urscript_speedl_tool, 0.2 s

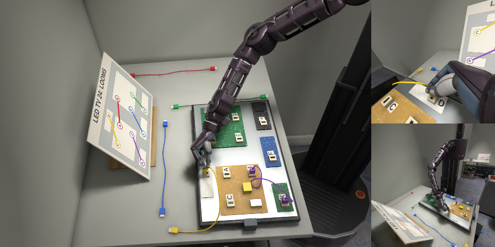R 8 937 570, 20 64 -74, -97 -1 -26, 0, tips 13 31 105, 14 43 106, 5 38 53, -8 36 47, -18 35 43. Base. Camera 1040, -5 78 63, 100 6 0

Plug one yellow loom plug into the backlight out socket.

speedl(in_tool([0.000, 0.002, -0.001, 0.07, 0.01, -0.04]), a=5)
rq_move(255)
set_thumb([0.000, -0.007, 0.003])
set_index([0.000, 0.008, 0.003])
set_middle([0.000, 0.000, 0.000])
set_ring([0.000, 0.000, 0.000])
set_little([0.000, 0.000, 0.000])
set_base([0.000, 0.000, 0.00])
